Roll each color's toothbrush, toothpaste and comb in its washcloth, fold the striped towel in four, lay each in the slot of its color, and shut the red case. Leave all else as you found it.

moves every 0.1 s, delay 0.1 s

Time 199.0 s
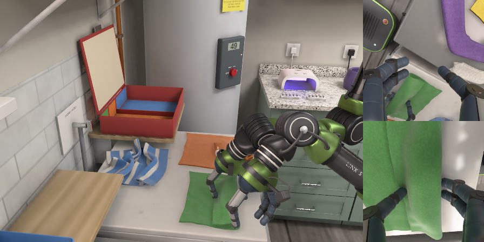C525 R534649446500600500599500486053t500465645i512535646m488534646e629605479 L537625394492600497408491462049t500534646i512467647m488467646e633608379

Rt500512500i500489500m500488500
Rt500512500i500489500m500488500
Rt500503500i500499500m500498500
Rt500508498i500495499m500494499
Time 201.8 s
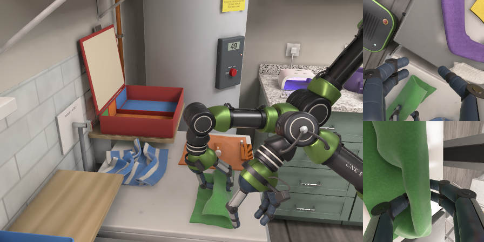C525 R530642447565575491575434490008t500488643i512514645m488513645e591586472 L537625394492600497408491462049t500534646i512467647m488467646e633608379

R498500501498500485500i500501501m500501501
R498500501498500485500t500498501
R498500501498500487500t500498501
R499500501498500491500
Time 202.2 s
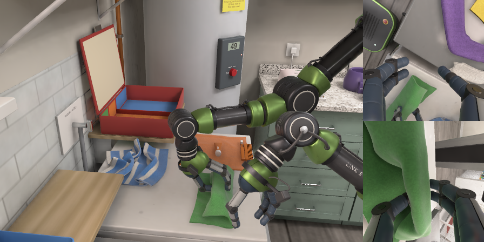C525 R529642447578562489561421492011t500487644i512515646m488514646e579575471 L537625394492600497408491462049t500534646i512467647m488467646e633608379

Rt500498501i500501500
Rm500501500
Rt500498501
hold
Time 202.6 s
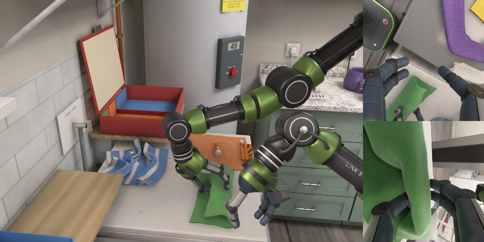C525 R529642447580559488558419493012t500486644i512516646m488515646e576571471 L537625394492600497408491462049t500534646i512467647m488467646e633608379

R502499500
hold
hold
R503498500501500506500
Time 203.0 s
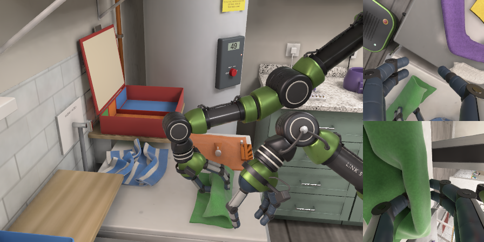C525 R529642447580559488558419493013t500486645i512516646m488515646e576571471 L537625394492600497408491462049t500534646i512467647m488467646e633608379

R505496500502500512500
R508495500502500516500
R509494500503500517500
R508494499503500516500
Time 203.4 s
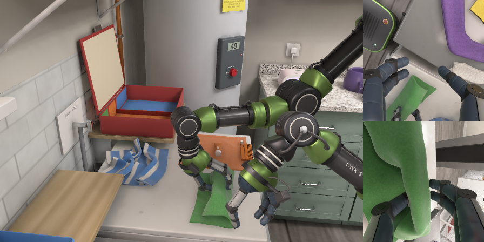C525 R531641447570571490571430491014t500485645i512516646m488515646e588584472 L537625394492600497408491462049t500534646i512467647m488467646e633608379

R507495499503500516500
R507496499502500516500
R508497499502500516500
R508497499502500516500
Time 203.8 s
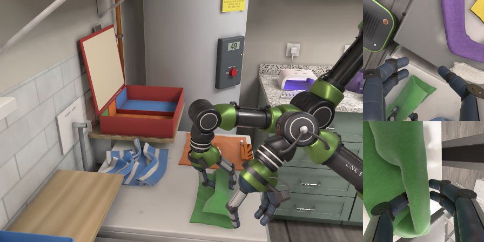C525 R532640446554584492583445489014t500484645i512516646m488515646e600593473 L537625394492600497408491462049t500534646i512467647m488467646e633608379

R508497500502500516500
R508498500502500516500
R508499500502500516500
R508499500502500516500
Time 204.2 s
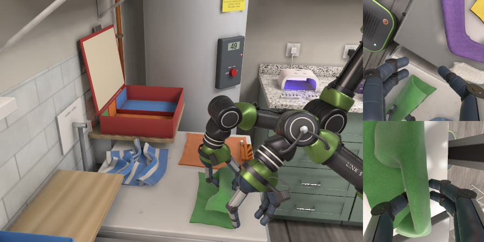C525 R534640446536593495592463487014t500484645i512516646m488515646e611599474 L537625394492600497408491462049t500534646i512467647m488467646e633608379

R508499499502499515500
R508499499502499515500
R508499499502500515500
R508499499502500516500
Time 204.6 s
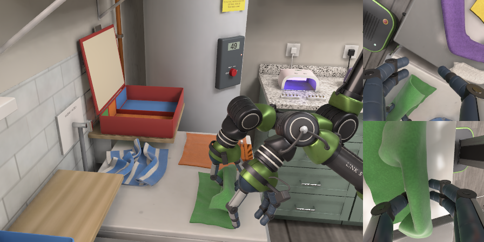C525 R536640446519598497597481487014t500484645i512516646m488515646e621603476 L537625394492600497408491462049t500534646i512467647m488467646e633608379

R508500499502500516500
R509500499502500516500
R509501500502500515500
R509501500502500515500
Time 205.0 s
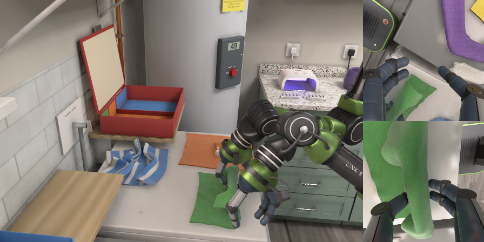C525 R538640446499600500599501487014t500484645i512516646m488515646e632606479 L537625394492600497408491462049t500534646i512467647m488467646e633608379

R508501500502500514500
R506500499502500510500
hold
R501500500500500502500
